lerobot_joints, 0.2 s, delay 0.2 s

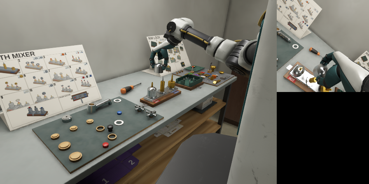R joints 25 64 78 62 -71 -3, 481 -626 177, 0 1 -100, 99 -14 0, 41, tips 15 19 124, 24 74 125, 6 75 125, -10 43 56, -22 41 51. Torso joints 352. Base. Camera 79 219 434, 48 -78 -39, -85 -53 2
{"j1.pos": 25.3, "j2.pos": 63.8, "j3.pos": 77.9, "j4.pos": 62.0, "j5.pos": -70.8, "j6.pos": -3.1, "grip.pos": 42, "thumb_x.pos": 15.2, "thumb_y.pos": 18.8, "thumb_z.pos": 124.1, "index_x.pos": 24.2, "index_y.pos": 74.2, "index_z.pos": 125.0, "middle_x.pos": 6.3, "middle_y.pos": 74.9, "middle_z.pos": 125.3, "ring_x.pos": -10.3, "ring_y.pos": 42.6, "ring_z.pos": 56.0, "little_x.pos": -21.9, "little_y.pos": 41.5, "little_z.pos": 50.9, "t1.pos": 352.1, "forward.pos": 0.0, "left.pos": 0.0, "turn_left.pos": 0.0}

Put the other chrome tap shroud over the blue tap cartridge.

{"j1.pos": 30.5, "j2.pos": 65.3, "j3.pos": 66.6, "j4.pos": 55.3, "j5.pos": -69.9, "j6.pos": 1.4, "grip.pos": 27, "thumb_x.pos": 15.9, "thumb_y.pos": 29.6, "thumb_z.pos": 122.4, "index_x.pos": 23.6, "index_y.pos": 68.5, "index_z.pos": 124.1, "middle_x.pos": 6.1, "middle_y.pos": 69.1, "middle_z.pos": 124.1, "ring_x.pos": -10.1, "ring_y.pos": 42.5, "ring_z.pos": 56.2, "little_x.pos": -21.2, "little_y.pos": 40.7, "little_z.pos": 51.4, "t1.pos": 352.1, "forward.pos": 0.0, "left.pos": 0.0, "turn_left.pos": 0.0}
